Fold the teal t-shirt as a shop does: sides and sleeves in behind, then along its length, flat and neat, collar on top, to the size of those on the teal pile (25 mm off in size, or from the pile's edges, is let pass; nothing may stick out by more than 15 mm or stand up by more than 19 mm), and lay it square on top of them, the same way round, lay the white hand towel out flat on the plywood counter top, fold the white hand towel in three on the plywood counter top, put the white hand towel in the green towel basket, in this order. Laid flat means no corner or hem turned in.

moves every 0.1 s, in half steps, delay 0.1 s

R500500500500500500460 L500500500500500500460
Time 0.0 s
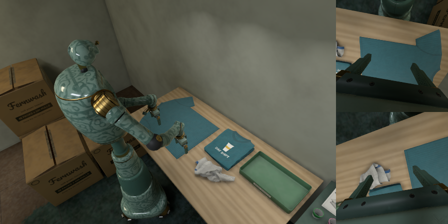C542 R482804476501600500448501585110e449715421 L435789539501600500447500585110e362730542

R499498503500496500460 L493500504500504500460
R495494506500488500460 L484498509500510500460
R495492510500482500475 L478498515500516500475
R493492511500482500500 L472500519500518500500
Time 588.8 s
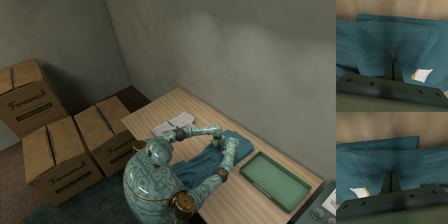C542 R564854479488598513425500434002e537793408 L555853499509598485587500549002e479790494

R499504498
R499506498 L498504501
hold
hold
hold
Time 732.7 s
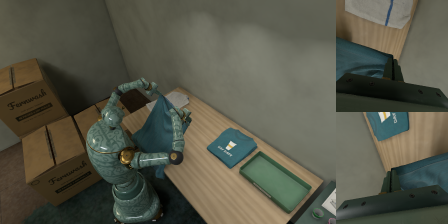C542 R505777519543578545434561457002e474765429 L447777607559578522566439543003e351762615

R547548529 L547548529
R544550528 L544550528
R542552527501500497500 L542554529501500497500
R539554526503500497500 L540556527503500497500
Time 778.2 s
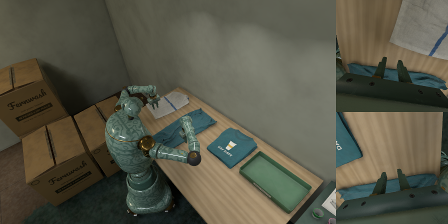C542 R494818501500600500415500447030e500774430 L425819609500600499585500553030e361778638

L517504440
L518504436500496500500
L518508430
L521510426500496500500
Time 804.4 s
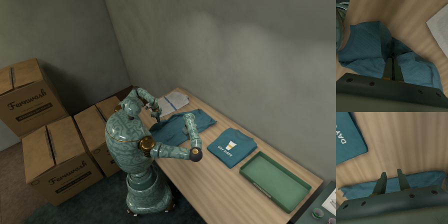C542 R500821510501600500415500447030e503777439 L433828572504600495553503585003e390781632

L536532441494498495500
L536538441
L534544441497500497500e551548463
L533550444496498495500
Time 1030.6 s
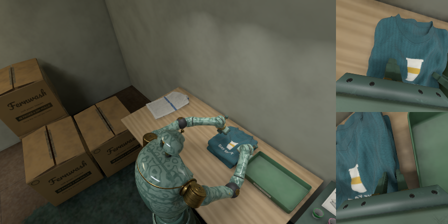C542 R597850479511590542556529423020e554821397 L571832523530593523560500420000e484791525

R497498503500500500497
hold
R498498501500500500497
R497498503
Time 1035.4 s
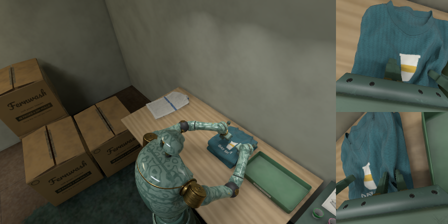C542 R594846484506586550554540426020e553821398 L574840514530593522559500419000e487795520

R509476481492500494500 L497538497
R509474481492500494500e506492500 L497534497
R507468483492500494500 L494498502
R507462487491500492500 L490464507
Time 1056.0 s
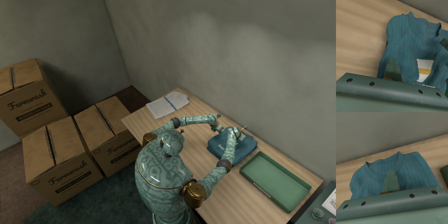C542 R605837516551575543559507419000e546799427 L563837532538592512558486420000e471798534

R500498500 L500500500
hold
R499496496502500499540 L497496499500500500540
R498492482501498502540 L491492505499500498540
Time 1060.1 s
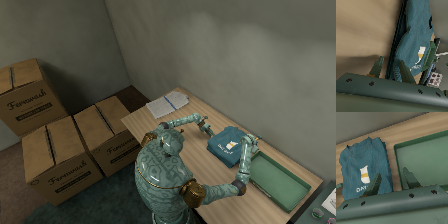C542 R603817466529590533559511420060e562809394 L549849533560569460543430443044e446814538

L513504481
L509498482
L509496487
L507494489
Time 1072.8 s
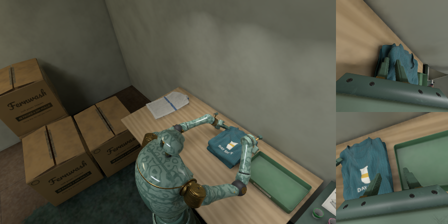C542 R603817466529590533559511420060e563809394 L584846549581557489542429443018e472811526

L500498500
L499498498500500500497
hold
L498498501500500500497
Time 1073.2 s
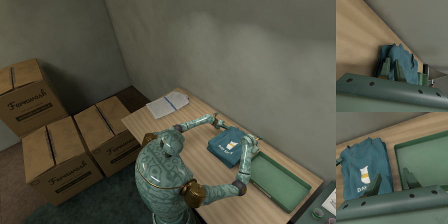C542 R603817466529590533559511420060e563809394 L584846549581557489542429443012e473811526

L500498500
L500498500500500500497
hold
hold
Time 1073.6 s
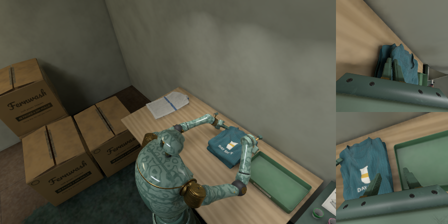C542 R603817466529590533559511420060e563809394 L584846549581557489542429443005e473811526

hold
L501498496499500498500
L504498492
L503498491497500499500
L504498492
L506498492497500499500
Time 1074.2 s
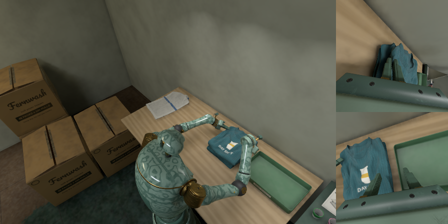C542 R603817466529590533559511420060e563809394 L585846548582556488541428444005e473811526

L506498492e504494499
L505498490497500499500e503496501
L503498491e502500499
L502504493497500497500
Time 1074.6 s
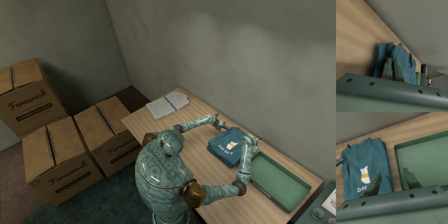C542 R603817466529590533559511420060e563809394 L586846546582555487541427445005e474810525

L501508497497500497500
L499508498
hold
hold
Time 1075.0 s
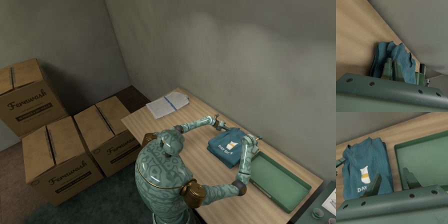C542 R603817466529590533559511420060e563809394 L587847545583554486539426446005e474811524

hold
L498494501500500500517
L499490503
L499492503
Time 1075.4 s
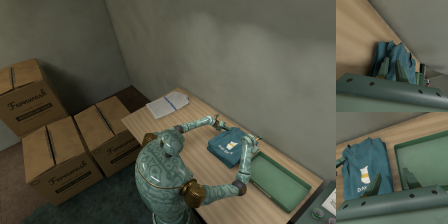C542 R603817466529590533559511420060e563809394 L587846546583554486539426446022e474811525

L498494501
L498496501
L497496503
L490490509501500502500
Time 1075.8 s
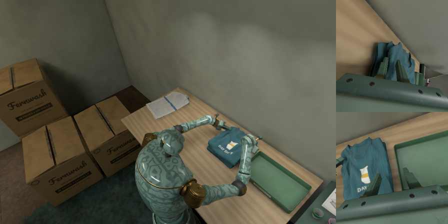C542 R603817466529590533559511420060e563809394 L586846546583554486540426446022e474811525

L484484515503500503500
L480482517506500505500
L479484519506500505500
L479484519505500503500
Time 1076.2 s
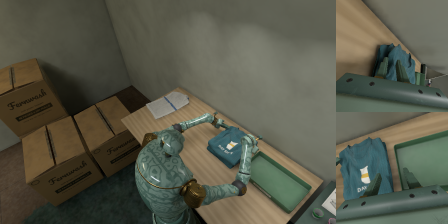C542 R603817466529590533559511420060e563809394 L582842550581557488542429444022e470810529

L480482517506500505500
L486478509514502510500
L489474499522502516500
L491472497524500518500
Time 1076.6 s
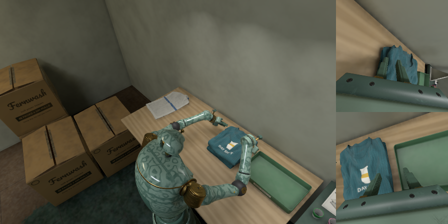C542 R603817466529590533559511420060e563809394 L579838552577564494546438437022e468806532

L493474498524500518500
L496484499514500510500
L497494499505500503500
hold
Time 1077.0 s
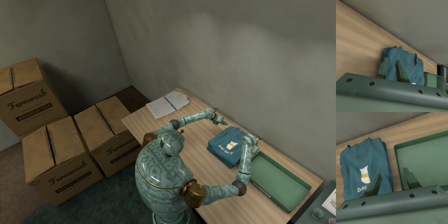C542 R604817466529590533559511420060e563809394 L578834552571570502551450430022e469803534

hold
L510502493511500507478
L519506486523500514500
L524506482526498517500
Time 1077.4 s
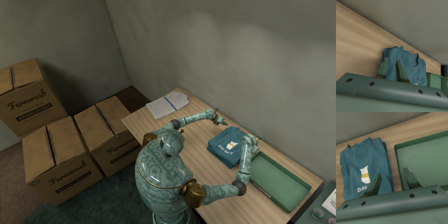C542 R603817466529590533559511420060e563809394 L580835550568573508553458426000e472802532

L522506485526498517500
L521504487528500515500
L519508486525500513500
L512524490515498508500
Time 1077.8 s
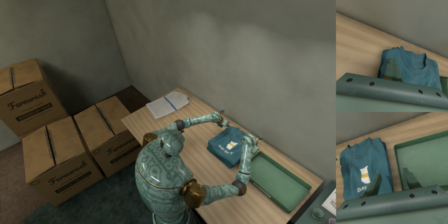C542 R603817466529590533559511420060e563809394 L585837547559578523558480421000e481798526

L503540497
L498546501
L497534499
L499482498
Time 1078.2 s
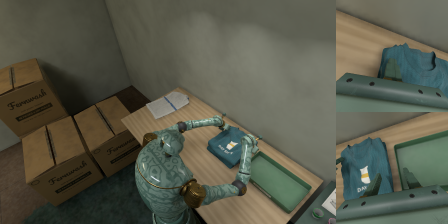C542 R603817466529590533559511420060e563809394 L586846547558578525559482421000e482802523

L494436495501502502500
L465444475494502508500e477480532
R497498499 L433480452488502516500
L419498441485504519500
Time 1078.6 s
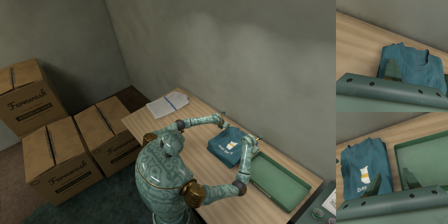C542 R603817466529590533559511420060e563809394 L578837541553582522559483421000e477799529

L418502439485506519500
L418500438484504522500
L423504442486504521500
L451524465491504513500
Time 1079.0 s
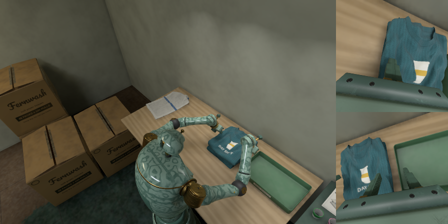C542 R603817466529590533559511420060e563809394 L561837529542590511558483421000e468800535

L481544487
L497548497497500503500
L499536498
L497482499
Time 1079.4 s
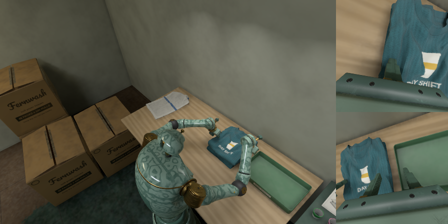C542 R603817466529590533559511420060e563809394 L559846527539592509558483421000e466804534

L500436494502500499500
L515444468508500504500
L529484445511500509500
L523520459
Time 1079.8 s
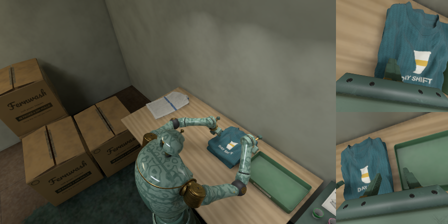C542 R603817466529590533559511420060e563809394 L562837521536592513559488420000e473799532

L506540486503500501500
L497546499
L498534501
L499484498
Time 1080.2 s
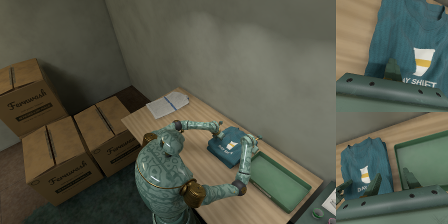C542 R603817466529590533559511420060e563809394 L563846519536592514559490420000e474803530

L499436498
L498446501
L498480501
hold
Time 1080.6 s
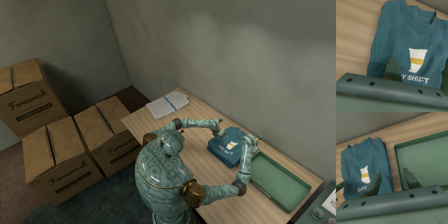C542 R603817466529590533559511420060e563809394 L563837519536592514559489420000e475799531

hold
L489490512499500498540
L479480525497500497540
L470474539497500497540
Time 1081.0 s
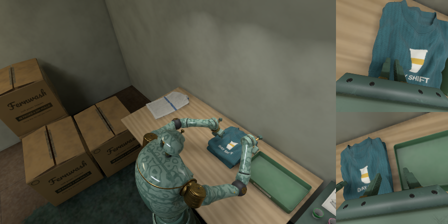C542 R603817466529590533559511420060e563809394 L561835522537592513559488420040e472798533

L466470544494500495530
L462468547494498494500
L459466550494498494500
L457464551494500494500
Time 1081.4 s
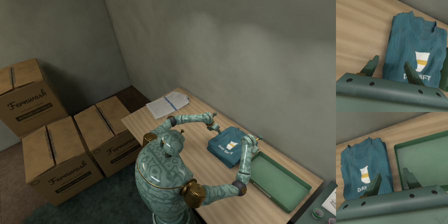C542 R603817466529590533559511420060e563809394 L553828532541591510558482421070e461796540

L458464553494500495500
L461468550496500495500
L464468547496500495500
L468474537494500495500
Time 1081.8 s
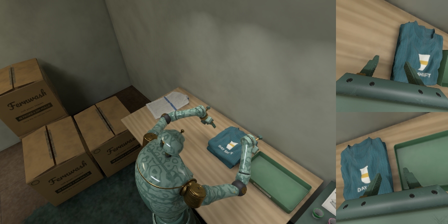C542 R603817466529590533559511420060e563809394 L544821543545589507557477422070e450793545

L475478529
L486488517499500498500
hold
hold
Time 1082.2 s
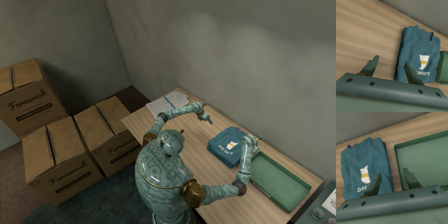C542 R603817466529590533559511420060e563809394 L541818548547588505557474422070e446792547

hold
hold
R490494501501506502490 L494500500498494501480
R480492504501512504500e495500510 L487500500497490503500
R475490506499514504500e495500512 L483500499497488503500
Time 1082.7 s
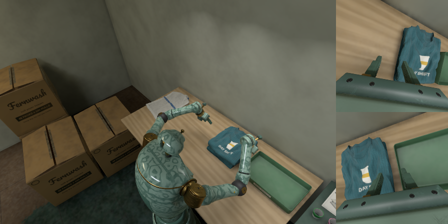C542 R601816467529590533556512418050e562809395 L540818548546589506560474424050e446792547

R472490504499516504500e499496511 L481500500497488503500
R470490505499518504500 L482500502497486503500
R467488508502518506500 L481500500495484504500
R465490509502518506500e509480501 L479502500495484504500
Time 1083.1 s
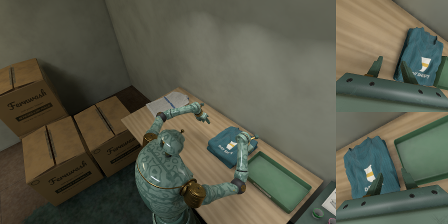C542 R595814468530591529544514411050e562808397 L536819548543590508569473432050e443791548

R463490509500520506500e515470495 L477500501495484506500
R459490509500522506500e519460494 L475500499495482506500
R455492512500522508500e518458497 L475500499495482504500
R454492512500524508500 L473502500494480506500
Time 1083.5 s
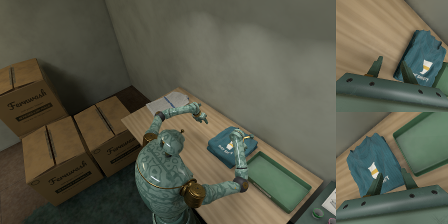C542 R586812471530592525528516405050e566800396 L531819548539592510578473443050e440789548

R452492515500526508500 L473502502494478506500
R450494515500526508500 L473502500494480506500
R448494516500526508500 L470502499494480506500
R447494517503528510500 L469502501494478506500
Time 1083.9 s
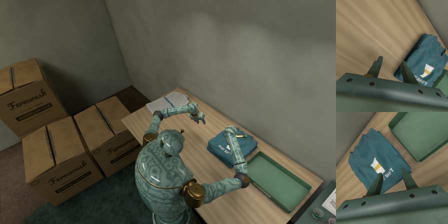C542 R575811474529594519508518402050e567792400 L525820548532594511587475458050e437787549

R445496519503528510500 L469500501494476506500
R443498520500528508500 L471500501494476506500
R441498520500528508500 L469502501494478506500
R442498522501530510500 L468502499494478506500
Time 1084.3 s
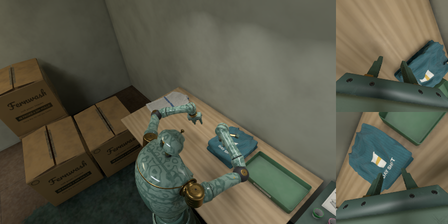C542 R563811479527595514485519403050e566785406 L518821549526596511594477476050e433785550

R440500523502534512500 L469502501494476506500
R442504522502534512500e481476539 L471502501494476506500
R441506525501534510500e477482541 L471502501494478506500
R441508527501534510500 L469502501494478506500
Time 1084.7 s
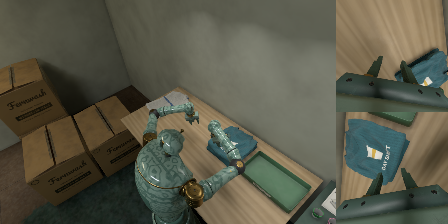C542 R550812485522597509459518411050e562778414 L511821549520597510598481494050e430783550

R441510525501532510500 L471502501494478506500
R443512524501532510500 L473502500494478506500
R443512526503530510500 L473502500494480506500
R446512527502530508500 L473500500494480506500
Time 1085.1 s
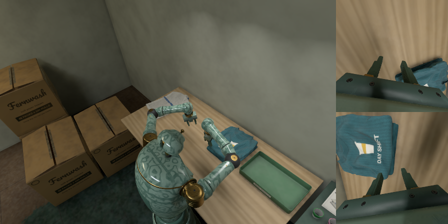C542 R537815491516598505437515424050e556775423 L505822549514599508598485511050e427782550

R447514525500528508500 L473500500493480504500
R449514524500526508500 L475502499495482504500
R451516524502526508500e471510528 L477502499495484506500
R455514522502524508500 L479500500495484506500
